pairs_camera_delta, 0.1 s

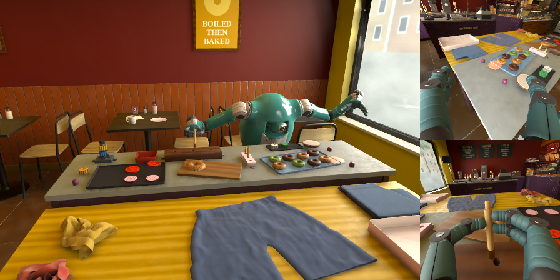R -91 -31 1628, 12 39 -91, -99 4 -11, 7, tips 0 -14 129, 12 10 130, -12 11 130. L 929 -182 1803, -46 58 -67, -87 -17 46, 126, tips 0 75 145, 12 -74 147, -12 -74 147. Base. Camera 1514, 0 -94 -33

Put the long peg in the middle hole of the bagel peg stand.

R: position x=-7 y=+3 z=+8 rotation rx=-2.5 ry=+0.6 rz=-0.3 grip=-7 thumb thumb_x=+0 thumb_y=+4 thumb_z=-2 index index_x=+0 index_y=-4 index_z=-1 middle middle_x=+0 middle_y=-3 middle_z=-2 | L: position x=+0 y=+0 z=+0 | base forward=+0 left=+0 turn_left=+0.0
